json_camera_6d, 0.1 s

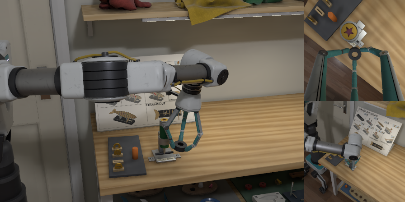R 94 147 1173, -13 88 45, 92 -6 39, 38, tips 0 -23 199, 22 13 199, -22 13 199. Camera 639, -1 -93 -37
{"arm": {"position": [0.094, 0.147, 1.173], "rotation": [-0.371, -0.468, 0.802, 0.919, -0.060, 0.390], "gripper": 0.038, "thumb": [0.000, -0.023, 0.199], "index": [0.022, 0.013, 0.199], "middle": [-0.022, 0.013, 0.199]}}

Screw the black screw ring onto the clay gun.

{"arm": {"position": [0.096, 0.087, 1.151], "rotation": [-0.495, -0.405, 0.769, 0.865, -0.147, 0.480], "gripper": 0.023, "thumb": [0.000, -0.001, 0.192], "index": [-0.008, -0.005, 0.187], "middle": [0.007, -0.004, 0.187]}}
